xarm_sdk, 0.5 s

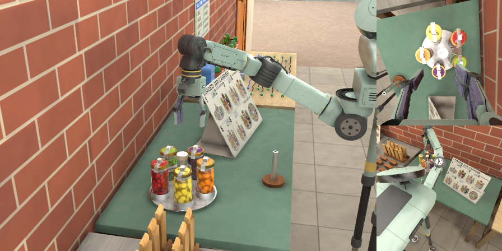R 767 260 264, 2 8 -100, 98 -19 0, 70. Base. Camera 470 1600 848, 20 -89 -40, -98 -22 -1
arm.set_servo_cartesian([767.1, 259.9, 263.6, 179.9, -4.4, 79.2])
arm.set_gripper_position(496)
base.move(0.0, 0.0, 0.0)

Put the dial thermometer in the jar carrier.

arm.set_servo_cartesian([760.5, 250.2, 283.2, 180.1, -4.1, 79.2])
base.move(0.1, -0.2, 0.0)
